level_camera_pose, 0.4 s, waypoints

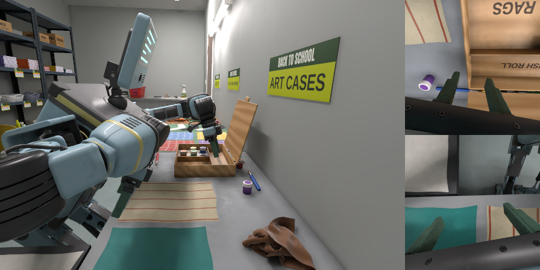R -219 308 513, -43 89 -13, -26 1 97, 110. L 67 288 875, 29 96 -4, 18 -1 98, 47. Base. Camera 398, 0 23 97, 100 -2 0
R445577378457589487474501597110 L517572469529596496518499598047 B500500500

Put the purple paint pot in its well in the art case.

L539578437529595491530499595047
